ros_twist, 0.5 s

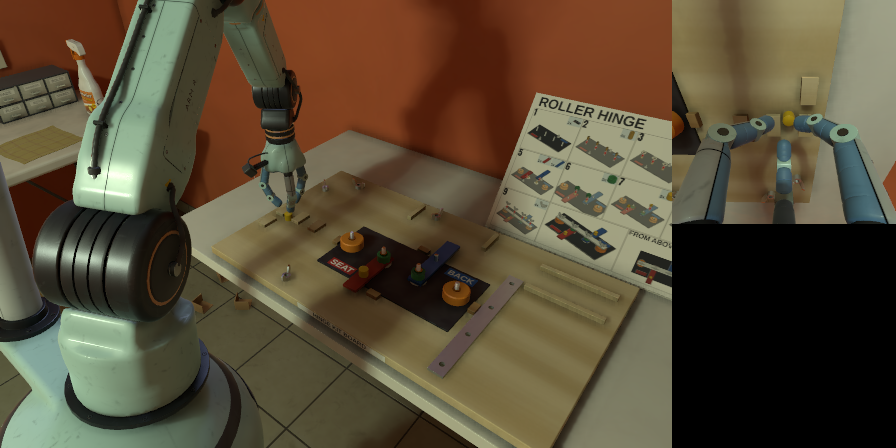R 441 232 73, 0 -1 -100, 53 85 -1, 27, tips 0 -21 147, 18 11 146, -19 11 147. Base. Camera -188 -453 650, 62 54 -57, 64 -77 -4

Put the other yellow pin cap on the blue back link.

twist: {linear: {x: 0.002, y: 0.008, z: -0.022}, angular: {x: 0.00, y: 0.00, z: 0.00}}
gripper: {position: 0.027}
thumb: {thumb_x: 0.000, thumb_y: 0.000, thumb_z: 0.000}
index: {index_x: 0.000, index_y: 0.000, index_z: 0.000}
middle: {middle_x: 0.000, middle_y: 0.000, middle_z: 0.000}
cmd_vel: {linear: {x: 0.000, y: 0.000}, angular: {z: 0.000}}
